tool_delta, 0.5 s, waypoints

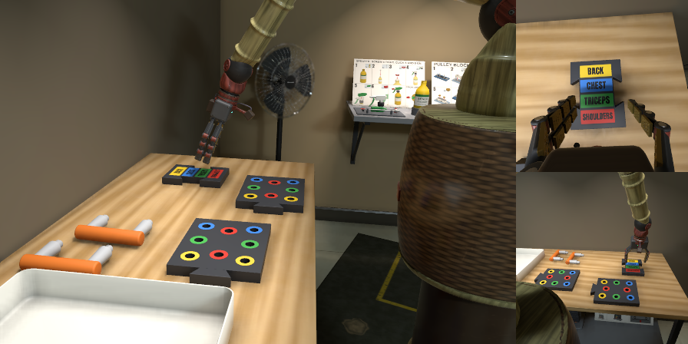R -146 361 1296, -33 94 4, 14 0 99, 103. Base. Camera 444, 1 31 95, 100 -3 0

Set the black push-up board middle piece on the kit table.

R508487565500501499500 B500500500
